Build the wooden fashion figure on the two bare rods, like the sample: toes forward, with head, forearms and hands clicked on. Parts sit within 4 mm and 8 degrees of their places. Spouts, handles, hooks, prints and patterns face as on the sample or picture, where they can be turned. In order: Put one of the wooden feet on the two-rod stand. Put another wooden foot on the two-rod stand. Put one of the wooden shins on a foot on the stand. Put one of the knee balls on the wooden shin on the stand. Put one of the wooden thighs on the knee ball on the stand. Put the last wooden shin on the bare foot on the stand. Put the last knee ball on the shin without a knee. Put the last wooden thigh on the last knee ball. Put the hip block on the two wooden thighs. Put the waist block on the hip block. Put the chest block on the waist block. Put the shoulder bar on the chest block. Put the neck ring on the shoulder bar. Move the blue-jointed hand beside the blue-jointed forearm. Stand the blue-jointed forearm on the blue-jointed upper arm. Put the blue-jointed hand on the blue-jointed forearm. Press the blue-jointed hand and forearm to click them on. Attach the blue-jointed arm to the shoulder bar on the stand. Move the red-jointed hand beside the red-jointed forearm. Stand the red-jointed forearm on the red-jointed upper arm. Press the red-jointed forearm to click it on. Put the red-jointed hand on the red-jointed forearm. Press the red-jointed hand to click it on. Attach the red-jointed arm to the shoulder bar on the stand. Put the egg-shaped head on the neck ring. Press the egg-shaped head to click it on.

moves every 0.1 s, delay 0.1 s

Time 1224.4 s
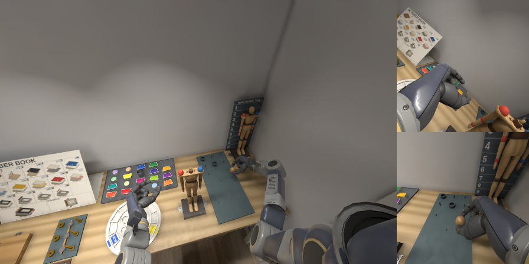C543 R548680369442581497494500600012t515528624i516566625m506544567r491540559l479539553e551633275 L458633319542534584589500455020t515477624i515429626m507456574r490460566l478461560e462620187

R477457483
R476458482
R476458482m500501498r500501499l500501499
R476458483
R476457483
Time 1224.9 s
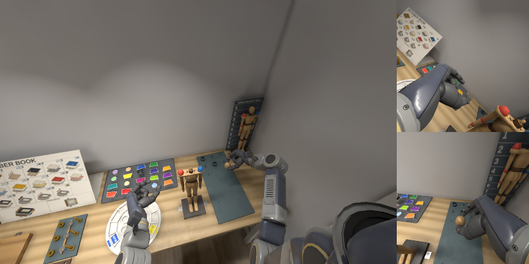C543 R536657360442581497494500600012t515528624i516566625m506544563r490541557l479541552e548635265 L458633319542534584589500455020t515477624i515429626m507456574r490460566l478461560e462620187

R476457482r500501499l500501499
R475458482
R475459482
R476458482
R476457482
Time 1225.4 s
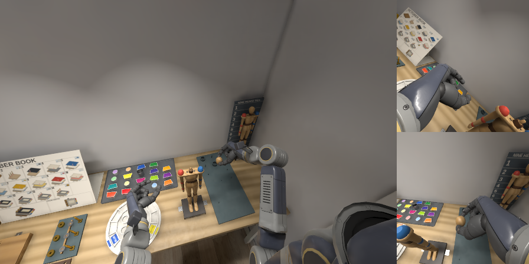C543 R522634351442581497494500600012t515528624i516566625m506545563r490542556l478542551e547636262 L458633320542534584590500455020t515477624i515429626m507456574r490460566l478461560e462620187

R476458482
R477458482
R476459482
R474465481t503516496r500501499
R471473479
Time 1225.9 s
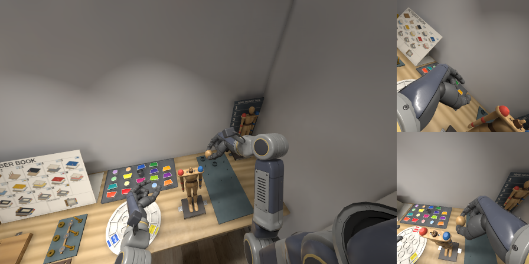C543 R509612342442581497494500600012t515528624i516566625m506545563r490542556l478542551e545634271 L458633320542534584589500455020t515477624i515429626m507456574r490460566l478461560e462620187

R470484477
R472495478
R478501482
R485502488500499501500
R492502494
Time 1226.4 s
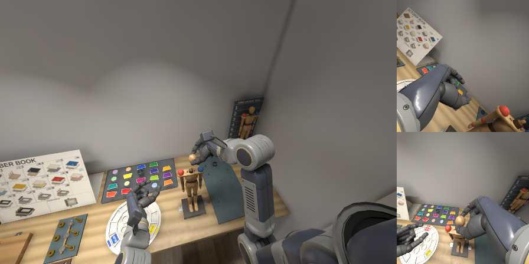C543 R495607331442581496494500600012t516528624i516566625m506545563r490543556l478542550e542634273 L458633320542534584590500455020t515477624i515429626m507456574r490460566l478461560e463620187

hold
L500500499
hold
hold
R501506498501500499500
R502512498502500499500
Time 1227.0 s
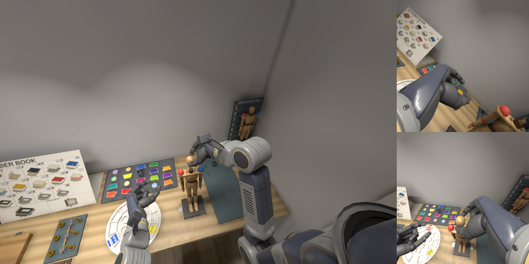C543 R494607331441581496493500600012t516528624i516566625m506545563r490543556l478542550e542634271 L458633319542534584589500455020t515477624i515429626m507456574r490460566l478461560e462620187

R502511498
R501508498
R500506499
R500506499
R500505499
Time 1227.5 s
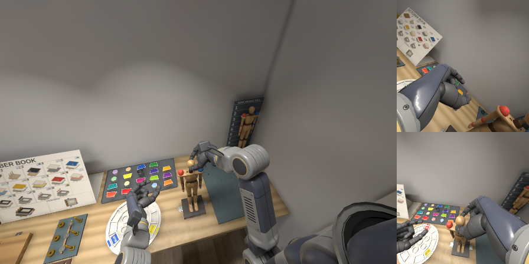C543 R494613331442581497493499600012t516528624i516566625m506545563r490543556l478542550e545635265 L458633320542534584589500455020t515477624i515429626m507456574r490460566l478461560e462620187

R500505499
R500505498
R501505498
hold
hold
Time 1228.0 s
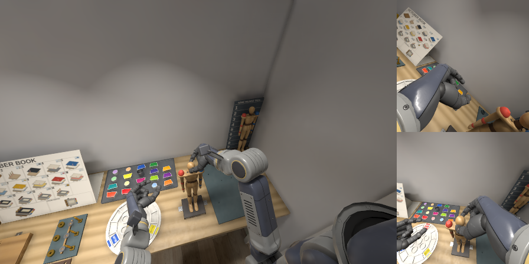C543 R494616330442581497493499600012t516528624i516566625m506545563r490543556l478542550e546636261 L458633320542534584589500455020t515477624i515429626m507456574r490460566l478461560e462620187

R500500499
Rt500516495
Rt500512497i501488497
Rt500504499i500496499
Rt500499500i500501500
Rt500498500i500502500
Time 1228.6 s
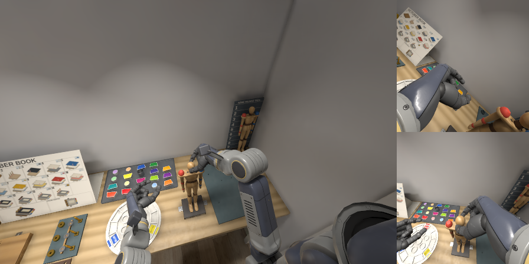C543 R494616330442581497493499600013t516528624i515566625m506545563r490543556l478542550e546636261 L458633320542534584589500455020t515477624i515429626m507456574r490460566l478461560e462620187

Rt500497500i500503500
Rt500496500i500504500
Rt499493500i500506500m500499505r500498504l500498504
Rt499495500m500498507r500499503l500499503
Rm500499509r500498507l501498506
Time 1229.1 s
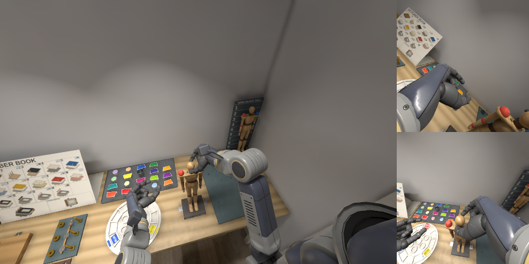C543 R494616330442581497493499600020t516523624i515571625m506544564r490542556l478541551e546636261 L458633319542534584589500455020t515477624i515429626m507456574r490460566l478461560e462620187

Rm500500506r500499504l501499503
R500498499m500501504l500500502
R500492499r500500502l500500502
R500485499501500499500m500500502
R499481500503501496500m500500501r500500502
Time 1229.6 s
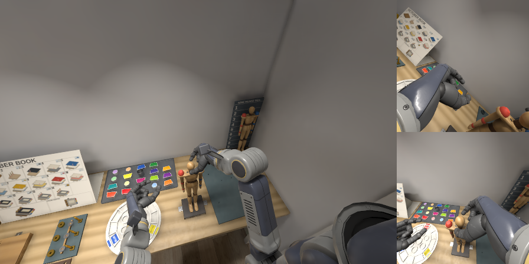C543 R494614331442581497493499600025t515519624i515574625m506544573r490540563l478540556e545636262 L458633320542534584589500455020t515477624i515429626m507456574r490460566l478461560e462620187

R498482501506502493500r500500502l500500502
R496487502509503490500r500500502
R495493502511503487500
R495496502511503487500l501500501
R496497502511504488500
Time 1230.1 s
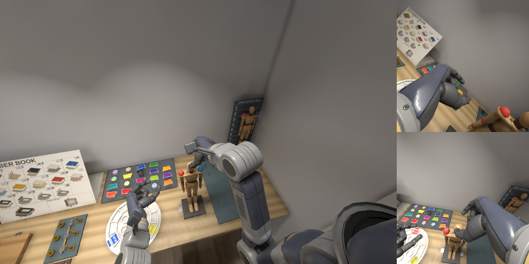C543 R493607332455589510496487599025t515519624i515574625m506544574r490540566l478539559e542634271 L458633319542534584590500455020t515477624i515429626m507456574r490460566l478461560e462620187

R496497503511504488500
R496497503511503487500
R496496503511503487500
R496497503511504487500
R495497502511503488500
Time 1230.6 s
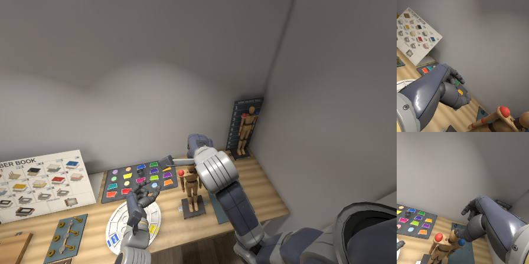C543 R492606335478592531497467594025t515519624i515574625m506544574r490540566l479539560e540633273 L458633319542534584590500455020t515477624i515429626m507456574r490460566l478461560e462620187

R496497502510503489500
R497498501508502492500
R498499500505501495500
R500499500503501497500
hold
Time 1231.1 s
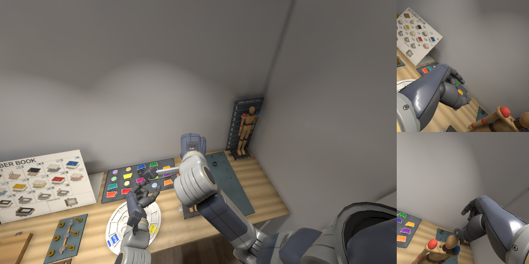C543 R491605338496588546494453588025t515519624i515574625m506544574r490540566l479539560e539633272 L458633320542534584589500455020t515477624i515429626m507456574r490460566l478461560e463620187

R500500499500500500500
R500500498
hold
Rt515506500i500508500m500499504r500499501
Rt541527492i500532496m498509530r500498515l500499506
R501499499t552548477i506554485m497551551r496523547l496506528
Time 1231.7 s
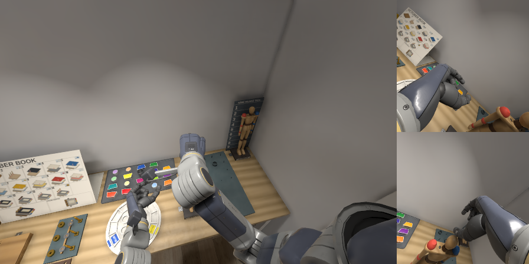C543 R491605338497588547494453588024t523522625i515579625m506543577r490540567l479539560e539633272 L458633320542534584589500455020t515477624i515429626m507456574r490460566l478461560e463620187

Rt537563461i509554476m498596532r492575548l487540544
Rt505561455i509536478m500596501r491605514l477574525
Rt488541469i507518484r496583486l483575499
Rt485521485m501521486l496548481
Rt492506497i502503496m500508492r501509490l500515488
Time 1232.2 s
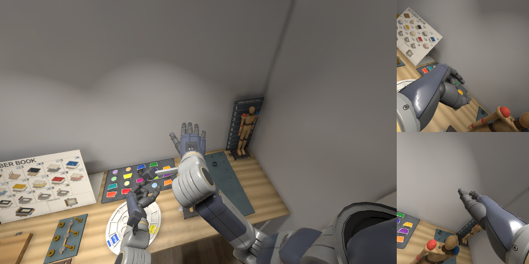C543 R491605338497588547494453588029t562600576i525641600m504646609r482640603l458614594e539633272 L458633319542534584589500455020t515477624i515429626m507456574r490460566l478461560e463620187

R500501498t495502501m500506494l502504495
R500507499t497501500i500501499m500504496l501503496
R500516499
R501527499
R501535498
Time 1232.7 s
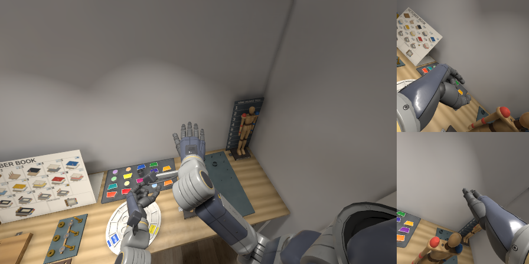C543 R491610338497588547494453588030t555604574i527644597m504654602r483644597l461620589e541634269 L458633319542534584589500455020t515477624i515429626m507456574r490460566l478461560e463620187

R501539498
R501538499500500501500
R500530499
R500521499
R500515499
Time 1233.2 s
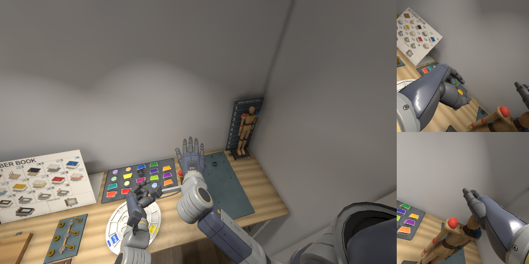C543 R491628338497588547494453588030t555604574i527644597m504654602r483645597l461620589e550636254 L458633320542534584589500455020t515477624i515429626m507456574r490460566l478461560e462620187

R501512499
R501511499
R501512499
R501513499
hold
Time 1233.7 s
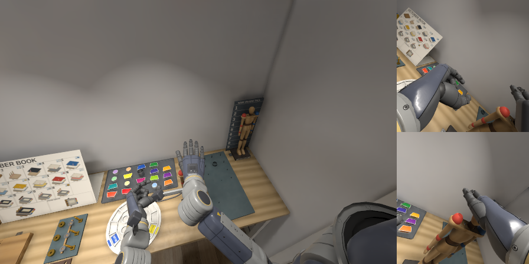C543 R491631338496588547494452588030t555604574i527644597m504654602r483645597l461620589e552636252 L458633320542534584589500455020t515477624i515429626m507456574r490460566l478461560e463620188

hold
R501505500
R501497500
R501483500501500500500
R503469499
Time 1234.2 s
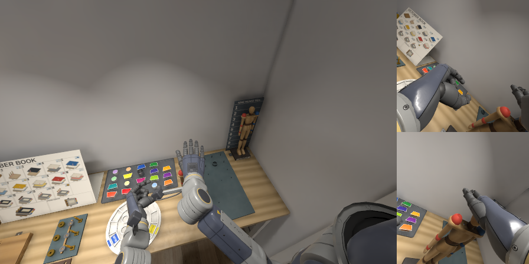C543 R491630338497589546494454589030t555604574i527644597m504654602r483645597l461620588e551636253 L458633320542534584590500455020t515477624i515429626m507456574r490460566l478461560e463620187

R514465498
R527468498
R538477498
R544485497
R543490497
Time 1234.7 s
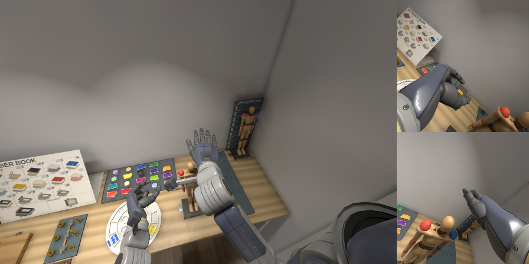C543 R504615337497588547494453588030t555604574i527644597m504654602r483645597l461621588e550636255 L458633320542534584589500455020t515477624i515429626m507456574r490460566l478461560e463620187

R537492498
R527494499
R517495499
R508498499
hold
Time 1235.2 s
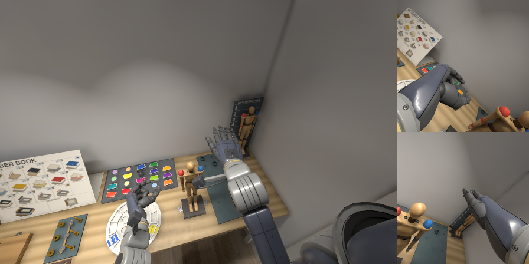C543 R519611337497588547494453588030t555604574i527644597m504654602r483645597l461621588e552636246 L458633320542534584589500455020t515477624i515429626m507456574r490460566l478461560e462620187

hold
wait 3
R499500499
R499501500
hold
hold
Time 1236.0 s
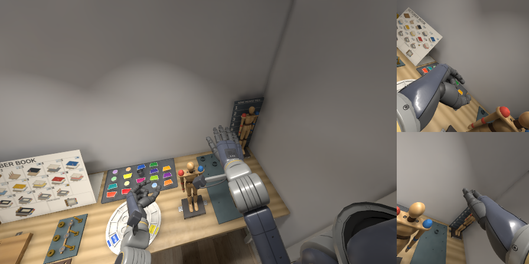C543 R519612337497588547494453588030t555604574i527644597m504654602r483645597l461621588e552636246 L458633320542534584589500455020t515477624i515429626m507456574r490460566l478461560e462620187

hold
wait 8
Rl500502498
hold
hold
hold
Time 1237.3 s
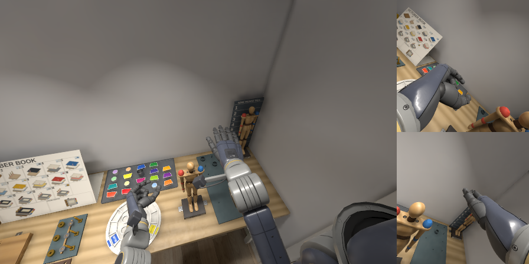C543 R519612337497588547494453588030t555604574i527644597m504654602r483645597l461623586e552636246 L458633320542534584589500455020t515477624i515429626m507456574r490460566l478461560e462620187

done
